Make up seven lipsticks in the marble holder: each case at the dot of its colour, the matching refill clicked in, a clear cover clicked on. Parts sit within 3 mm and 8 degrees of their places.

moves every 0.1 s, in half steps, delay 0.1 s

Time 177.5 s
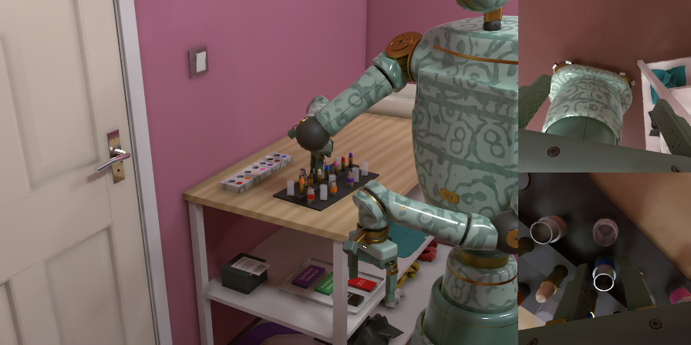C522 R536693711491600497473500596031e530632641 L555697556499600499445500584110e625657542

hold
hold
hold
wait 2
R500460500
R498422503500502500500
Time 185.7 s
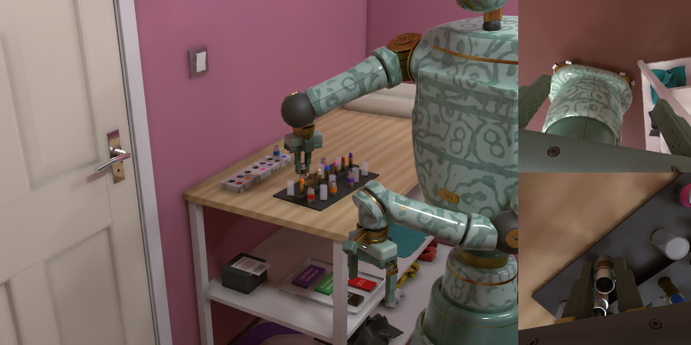C522 R525686711496600508592501539020e520614637 L555697556499600499445500584110e625657542

R469460554e487482548
R458496575e492498570
R455516585
R455522585
R454524582
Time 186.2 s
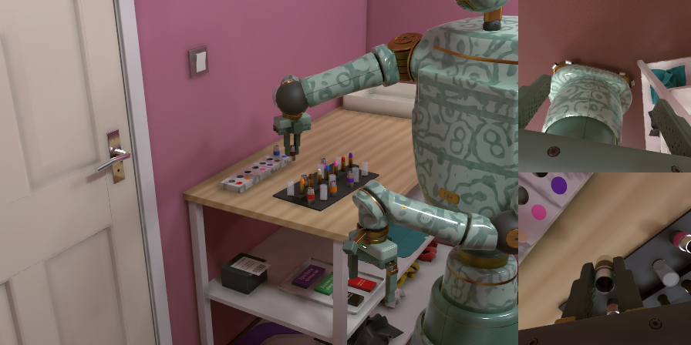C522 R517678726497600507592500539020e518610651 L555697556499600500445500584110e625657542

R453524584
R453524584
R454522582503500502500
R461518570
R470514552
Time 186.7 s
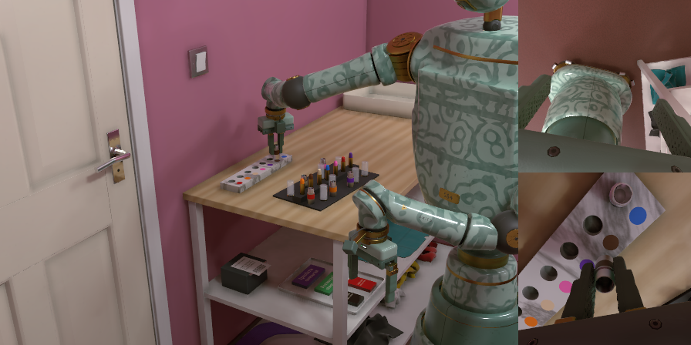C522 R504685749498600508592499539020e523613676 L555697556499600500445500584110e625657542

R484506530
hold
R498500499
hold
hold
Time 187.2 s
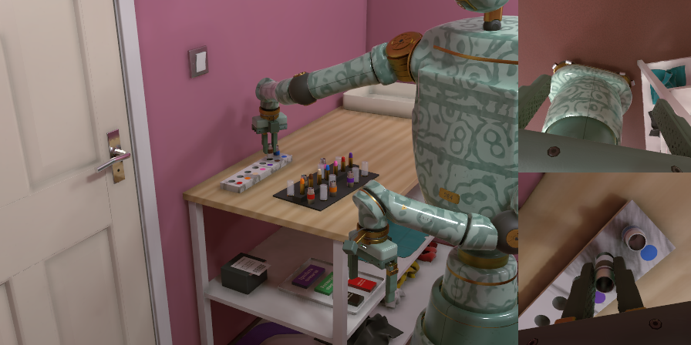C522 R500687756496600509592500539020e528614686 L555697556499600500445500584110e625657542

R500504500
R500508500
R500508500
R500508500
R502510501
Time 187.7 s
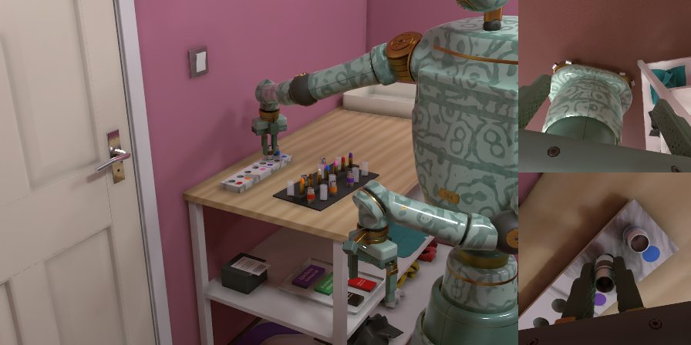C522 R500689756497600508592500539020e528615686 L555697556499600499445500584110e625657542

R502510501
R500510500
R500510500
R500510500
R500506500
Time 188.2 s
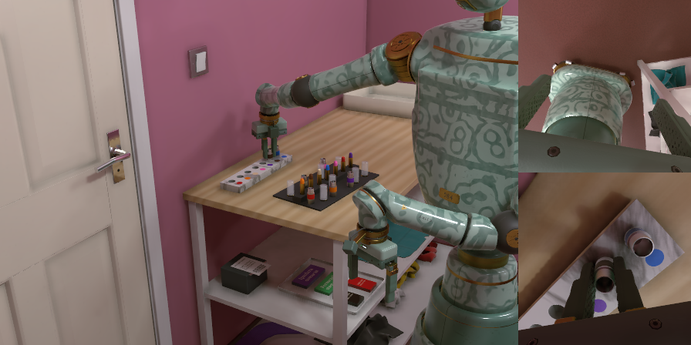C522 R500692756497600508592500539020e530616687 L555697556499600499445500584110e625657542

hold
hold
R500500500500500500511
R500498500
R500496500
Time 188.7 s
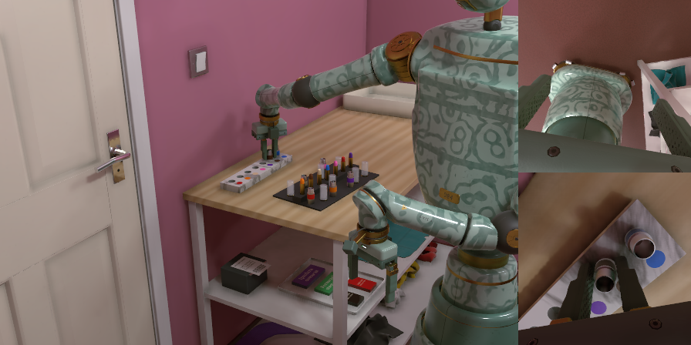C522 R500692756496600508592500539031e530617688 L555697556499600499445500584110e625657542

R503488499
R503458499
R505430496
R525424482498504499500
R547436466497506498500
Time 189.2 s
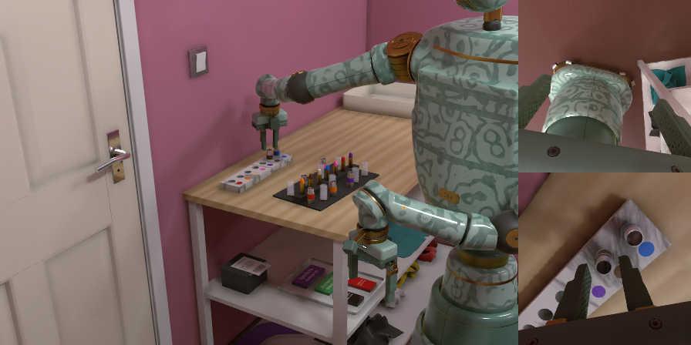C522 R501682755496600509592500539031e526612684 L555697556499600499445500584110e625657542

R568464448497506498500
R579490436497506498500
R584500429495508497500
R583502427495508497500
R582502424495506497500
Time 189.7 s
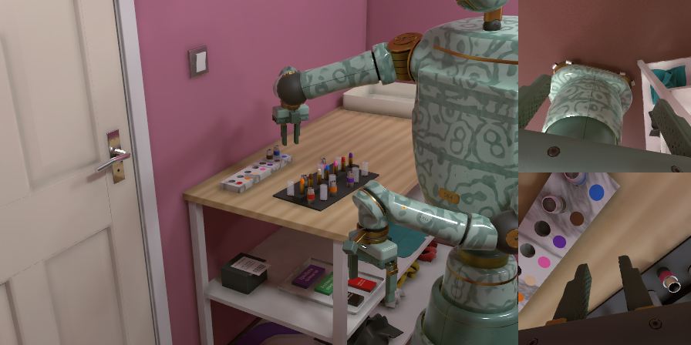C522 R520675740497600507595500532031e519609667 L555697556499600499445500584110e625657542

R582502424497506498500
R581502425497506498500
R581502425495508497500
R581500425495508497500
R581504425495506497500
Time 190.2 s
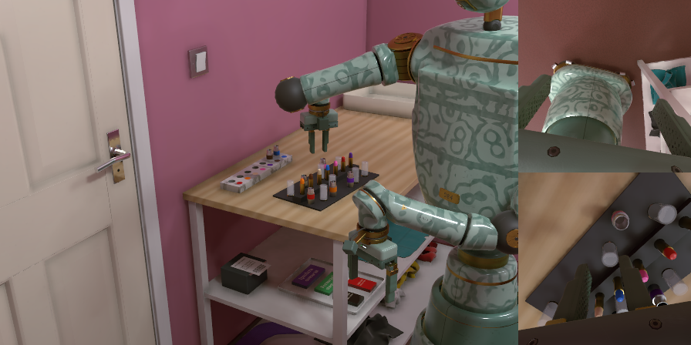C522 R541675720498600504596501526031e517609653 L555697556499600499445500584110e625657542

R580512427495506497500
R578522431496506500500e506520478
R563532443496506500500
R546536460497506498500
R524524480
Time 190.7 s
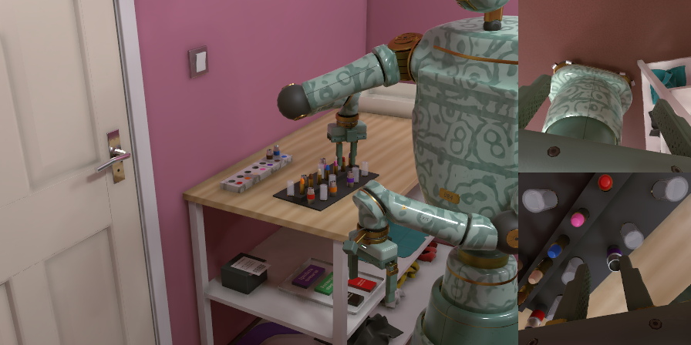C522 R560681703499600501598501521031e518612646 L555697555499600499445500584110e625657542

R509508494498502499500
hold
hold
R502520501
R502540501
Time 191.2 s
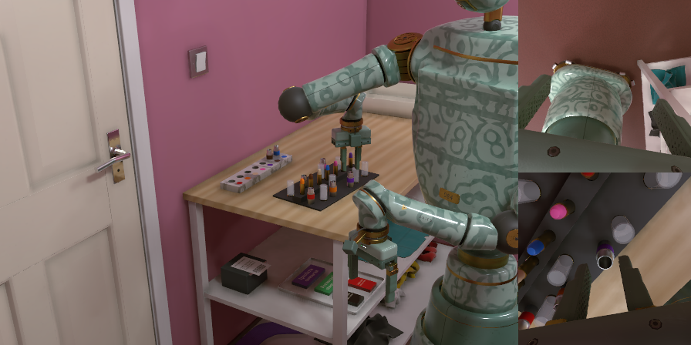C522 R562684702500600500598500520031e519614646 L555697556499600500445500584110e625657542

R502546501
R500538500
R500522500
hold
hold
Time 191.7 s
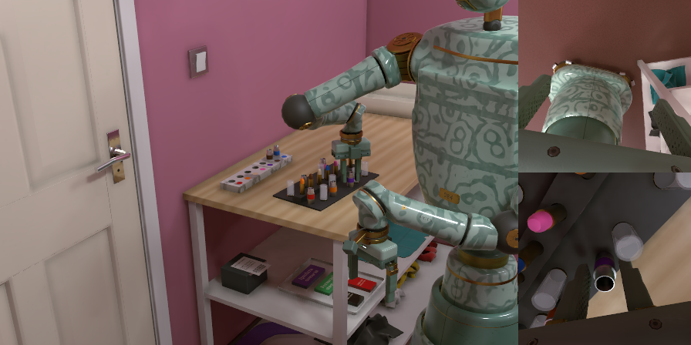C522 R562693702500600500598500520031e521619646 L555697556499600500445500584110e625657542

R502498501500500500469
hold
hold
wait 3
R500462500
R497424501
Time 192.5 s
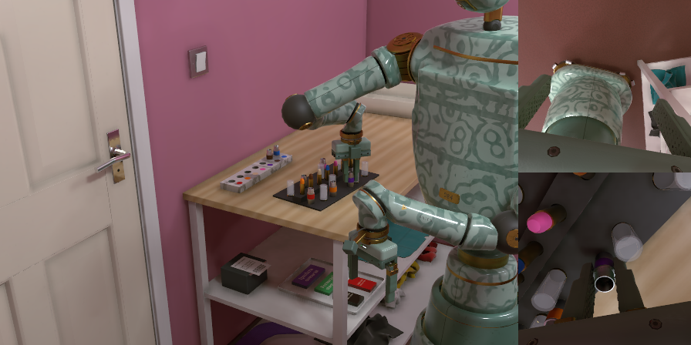C522 R563693702500600500598500520021e521619646 L555697556499600499445500584110e625657542

R482410510
R462418524
R438444539e489466503
R420474554
R410494558
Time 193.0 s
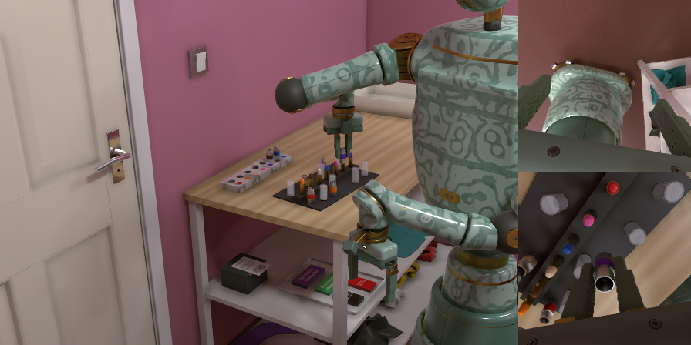C522 R555673707500600500598500520021e517607646 L555697555499600499445500584110e625657542

R409504559
R409508559
R409510559
R407512560502500501500
R407512560
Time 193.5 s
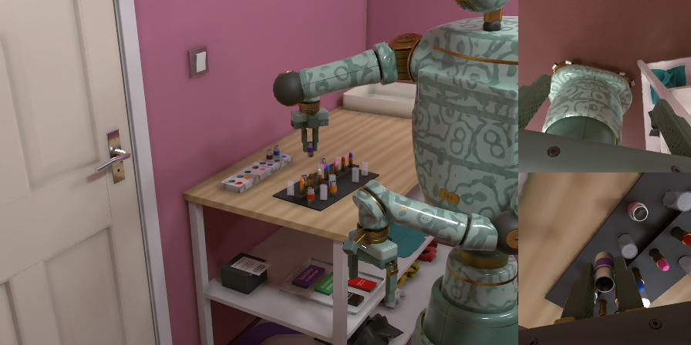C522 R530674722500600500598500520021e516604654 L555697556499600500445500584110e625657542

R409516559
R412522559
R415532558
R419540556
R430538549
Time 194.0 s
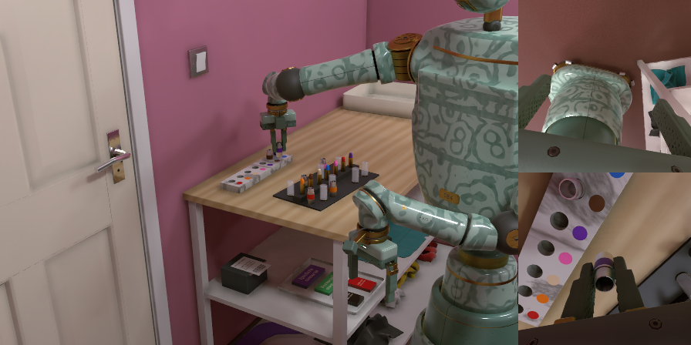C522 R506680738501600499598499520021e519606670 L555697556499600500445500584110e625657542

R445530539
R469516521
R489504507
hold
hold
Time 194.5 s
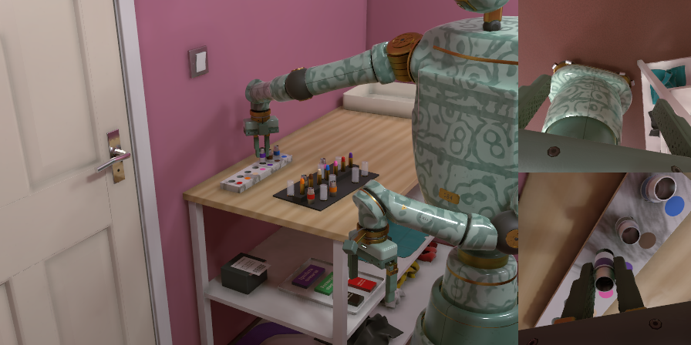C522 R494687746500600500598500520021e525610685 L555697556499600499445500584110e625657542

hold
R501504498
R501508498
R501510498
R502510501
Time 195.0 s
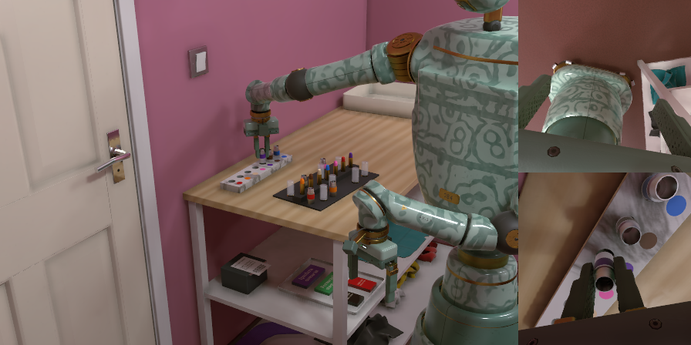C522 R494688746500600500598500520021e526611685 L555697556499600499445500584110e625657542

R502510501
R500510500
R500510500
R502510501
R500510500
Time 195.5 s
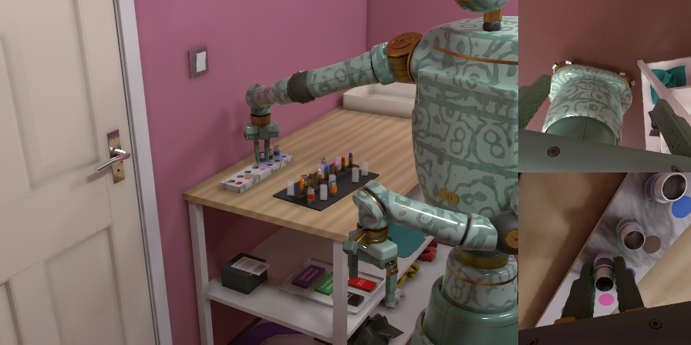C522 R494691746500600500598500520021e527613686 L555697556499600499445500584110e625657542

R500506500
hold
hold
R500500500500500500510
R500498500
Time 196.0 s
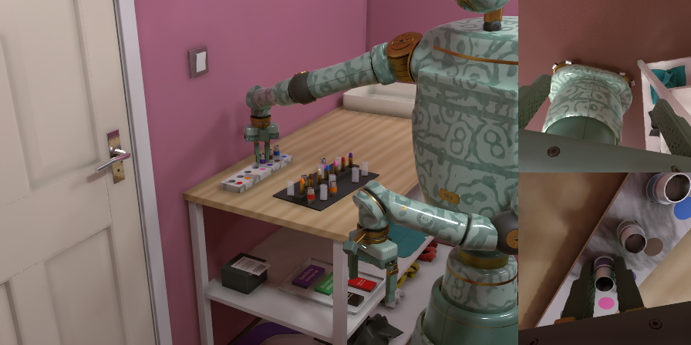C522 R494692746500600500598500520021e528613687 L555697556499600500445500584110e625657542

R500496500
R501488498
R503462499
R504434498
R516422489
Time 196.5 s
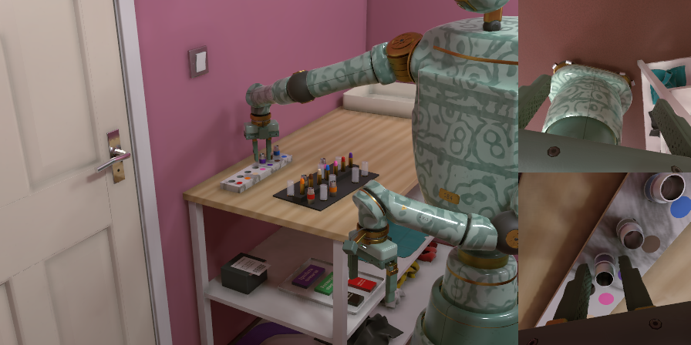C522 R494688746500600500598500520031e526611685 L555697556499600499445500584110e625657542

R535426477
R559456468
R580490462
R593508468
R596512477
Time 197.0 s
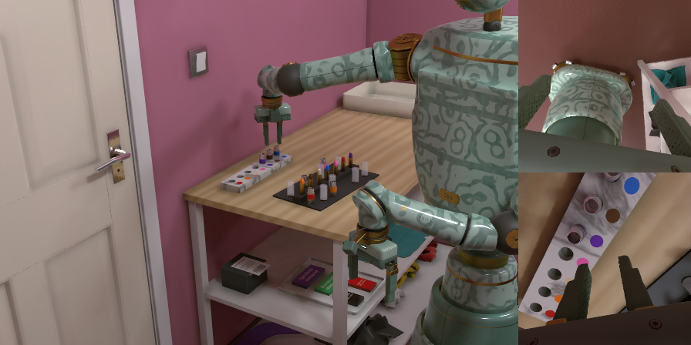C522 R506674740499600501598501520031e518603670 L555697556499600499445500584110e625657542

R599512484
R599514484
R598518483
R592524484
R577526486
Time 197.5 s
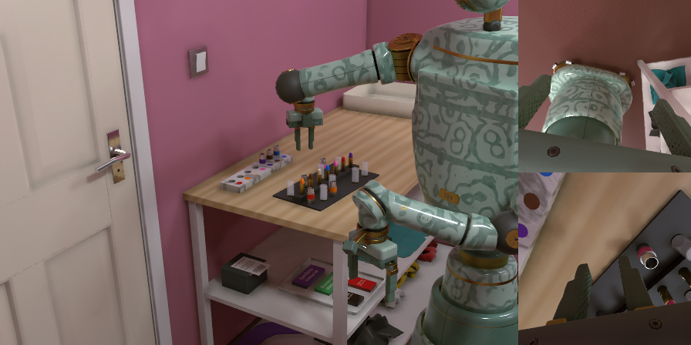C522 R532678735499600500598501520031e518607666 L555697556499600499445500584110e625657542

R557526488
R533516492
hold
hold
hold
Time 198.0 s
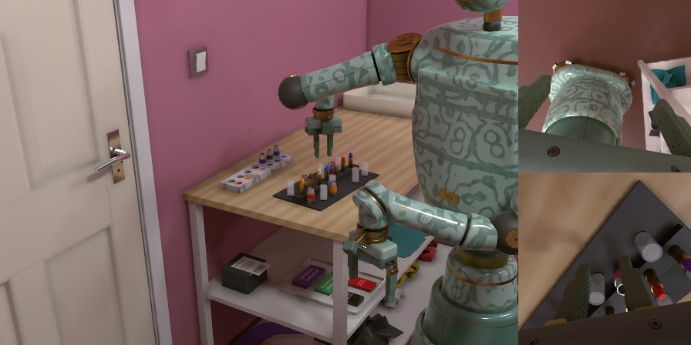C522 R544683732500600500598500520031e519611667 L555697556499600500445500584110e625657542

R503500495500514500500
R506500490500528500500
R508498486500532500500
R509498485500534500500
R513498482498534499500e496492491
